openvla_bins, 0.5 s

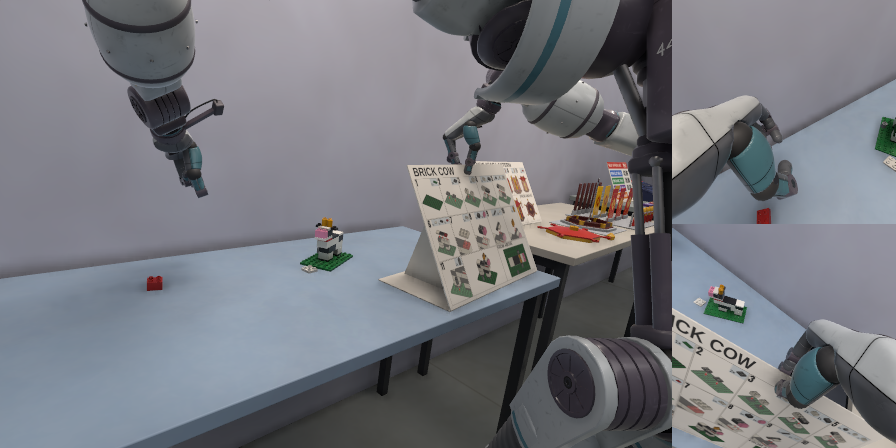R 354 -154 1152, 7 99 8, -68 -1 73, 0, tips 22 43 152, 30 60 154, 6 62 153. L -313 -69 946, 19 89 41, 46 29 -84, 20, tips 24 -30 133, 25 -87 135, 9 -54 92. Base. Camera 394, 9 -97 -24

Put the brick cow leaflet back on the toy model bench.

150 121 102 128 128 128 0 128 128 128 128 128 128 128 128 128 128 128 128 128 128 128 43 128 128 128 128 128 128 128 128 128 128 128 128
